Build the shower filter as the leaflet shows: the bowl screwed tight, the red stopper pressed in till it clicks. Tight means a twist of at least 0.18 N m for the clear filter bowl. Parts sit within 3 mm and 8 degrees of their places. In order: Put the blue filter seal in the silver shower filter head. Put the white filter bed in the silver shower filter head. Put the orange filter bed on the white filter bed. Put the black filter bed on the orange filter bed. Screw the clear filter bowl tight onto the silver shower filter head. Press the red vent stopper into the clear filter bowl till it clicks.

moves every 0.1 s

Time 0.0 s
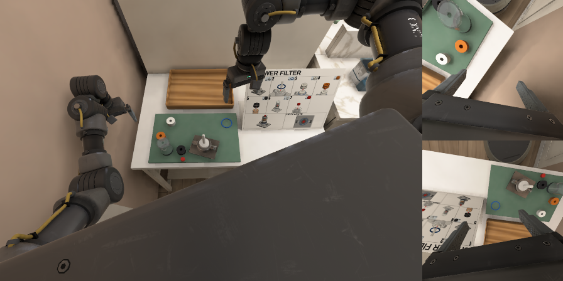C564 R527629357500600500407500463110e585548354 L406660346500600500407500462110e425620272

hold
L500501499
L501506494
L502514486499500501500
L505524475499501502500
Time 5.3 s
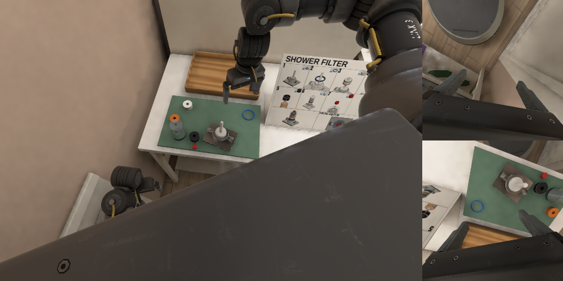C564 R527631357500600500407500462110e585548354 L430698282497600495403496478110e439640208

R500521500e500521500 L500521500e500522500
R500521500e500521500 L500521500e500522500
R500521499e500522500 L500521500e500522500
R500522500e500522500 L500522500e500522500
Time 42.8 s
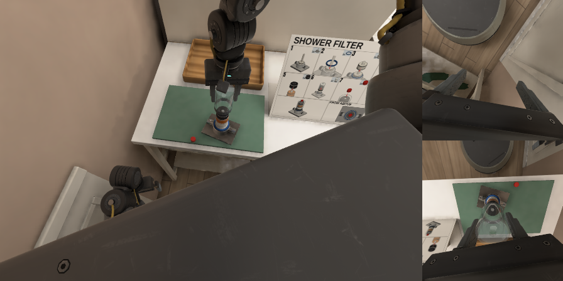C564 R510609337500600500400500495056e560505348 L430696282497600495403496478110e439641208

R500518500
R500519500
R500524500
R500533499
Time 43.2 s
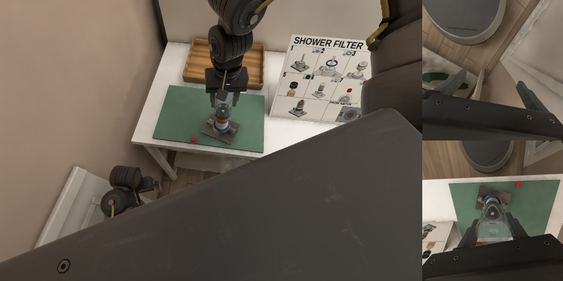C564 R510617337500600500400500495056e558512351 L430696282497600495403496478110e439641208

R500536499
R500532500e497532510
R500523500e499528507
R500515500
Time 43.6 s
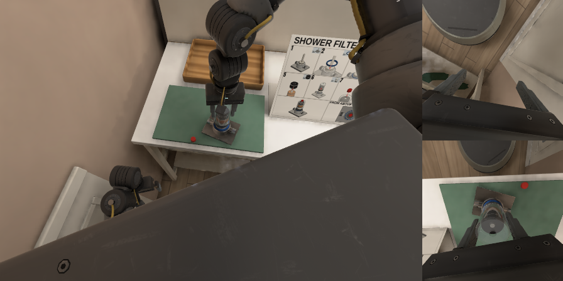C564 R510630337500600500400500495056e556524355 L430696282497600495403496478110e439641208

R500508500
hold
hold
hold
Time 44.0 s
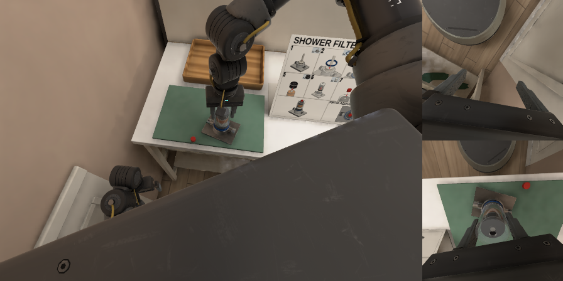C564 R510632337500600500400500495056e556526356 L430696282497600495403496478110e439641208

R500502500500515500500
R499502500500532500500
R499502500500545500500
R499502500500552500500
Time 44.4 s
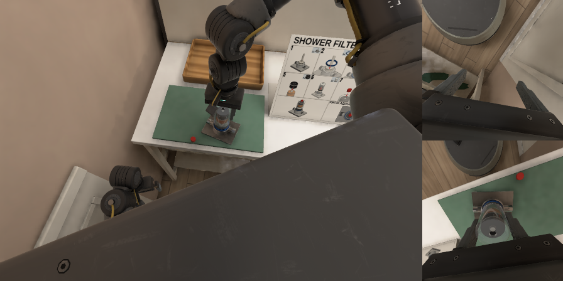C564 R510632337500600500405500531056e556527356 L430696282497600495403496478110e439641208

R500502501500556500500e502503501
R500502500500557500500
R500502500500557500500
R500502500500557500500
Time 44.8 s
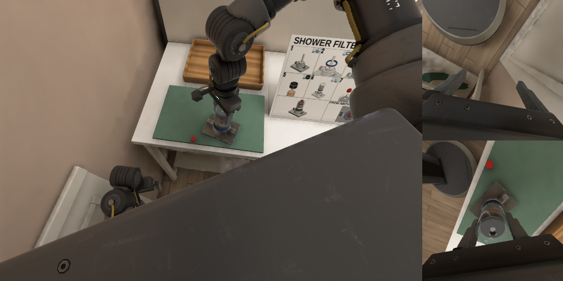C564 R510632337500600500455500589056e557529356 L430696282497600495403496478110e439641208

R500502500500556500500e499503500
R500502500500557500500
R500502500500557500500
R500502500500557500500
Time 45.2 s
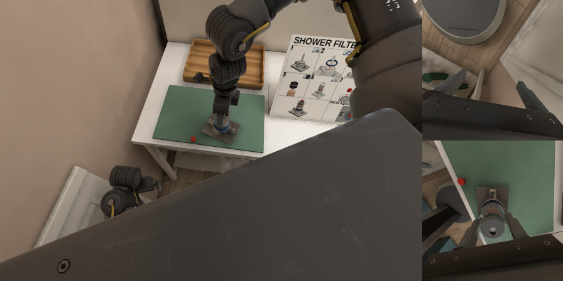C564 R510632338500600500531500595056e558530356 L430696282497600495403496478110e439641208

R500502500500557500500e501504501
R500502499500557500500
R500502499500557500500
R500502499500557500500e502504501
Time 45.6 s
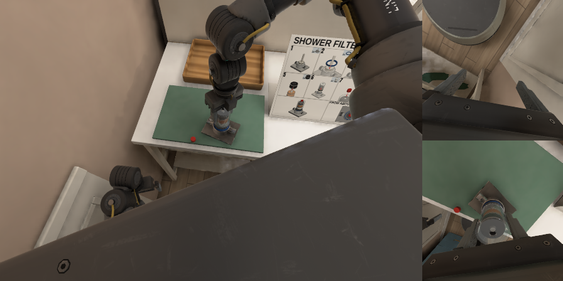C564 R510632338500600500589500545056e559532356 L430696282497600495403496478110e439641208

R500502499500557500500
R500502499500557500500
R500502499500557500500e501504501
R500502499500557500500
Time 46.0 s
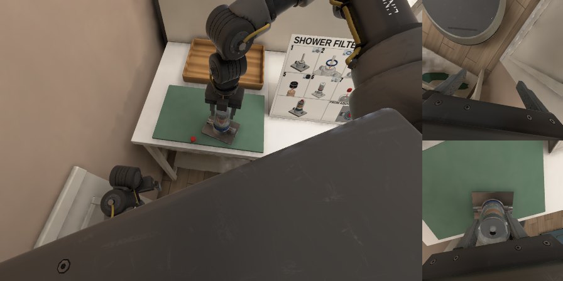C564 R510632338500600500595500469056e559533357 L430696282497600495403496478110e439641208

R500502499500557500500
R499502499500557500500e501504501
R499502499500557500500
R499502499500557500500
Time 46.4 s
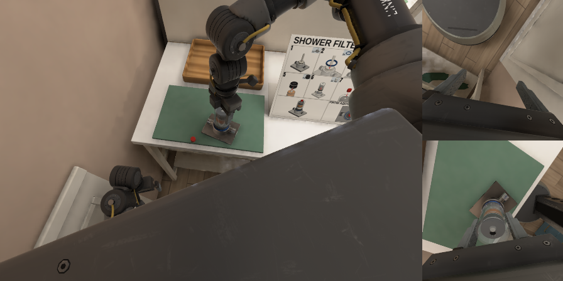C564 R510632338500600500544500410056e560534357 L430696282497600495403496478110e439641208

R499502499500556500500e501503501
R499502499500557500500
R499502499500557500500
R499502499500555501500e501504500
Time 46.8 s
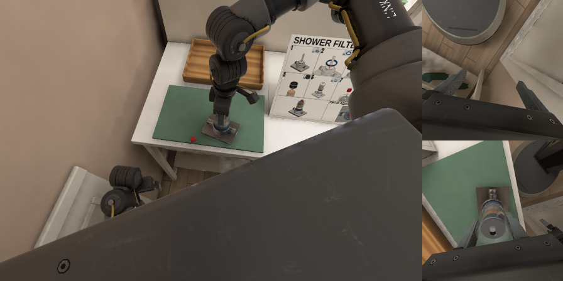C564 R510632337500600500468500405056e560536357 L430696282497600495403496478110e439641208

R499502500500546501500
R499502500500536500500
R499502500500521500500
R499502500500509500515
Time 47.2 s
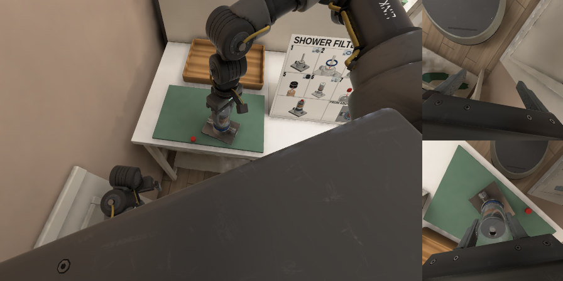C564 R510632337500600500426500433056e560536357 L430695282497600495403496478110e439641208

R499502500500502500513
hold
hold
R500499500500497500500
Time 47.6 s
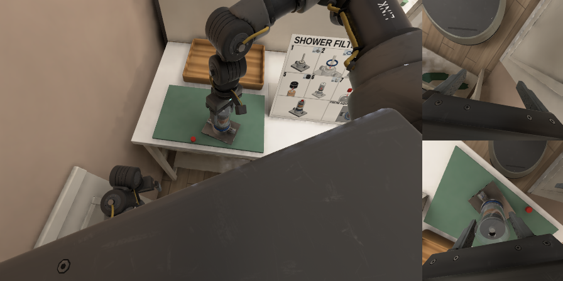C564 R510633337500600500425500434069e560537357 L430696282497600495403496478110e439641208

R500499500500484501500
R500500500500469501500
R500500500500455500500e499496500
R500500500500447500500
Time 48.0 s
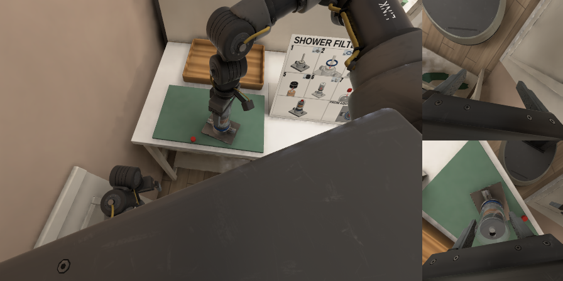C564 R510633337500600500454500411069e561536357 L430696282497600495403496478110e439641208

R499499500500443500500
R500500500500442500500e497496499
R500500500501441500500
R500500500501442500500
